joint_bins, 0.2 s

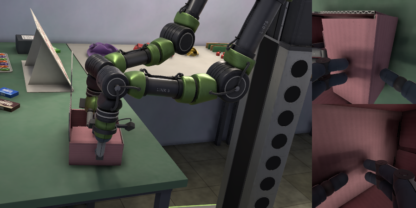R joints -27 22 62 -5 -81 -59, 561 91 23, 11 60 -80, -1 80 60, 22, tips 0 -31 129, 12 8 146, -12 8 146. L joints 6 12 85 -3 -91 -99, 550 196 69, 4 -59 -80, 9 80 -59, 44, tips 0 31 130, 12 -30 130, -12 -31 130. Torso joints 688. Base. Camera 704 1233 650, -27 -88 -38, -96 24 13

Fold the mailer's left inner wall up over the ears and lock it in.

128 128 128 128 128 128 73 128 128 128 128 128 128 128 128 128 106 119 140 84 136 150 91 128 128 128 128 128 129 128 128 128 128 128 128 128
